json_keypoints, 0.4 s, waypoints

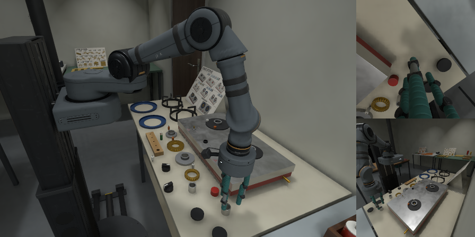R 432 -371 67, 0 0 -100, -1 -100 0, 48. Base. Camera 109 -728 588, 33 83 -45, 93 -37 1
{"arm": {"points": [432.8, -370.8, 186.9, 432.8, -336.3, 67.0, 431.9, -404.7, 66.8]}, "base": [0.0, 0.0, 0.000]}

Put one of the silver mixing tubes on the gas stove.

{"arm": {"points": [430.4, -365.7, 150.6, 431.6, -332.0, 30.4, 430.5, -400.4, 30.7]}, "base": [-0.1, 0.0, 0.000]}
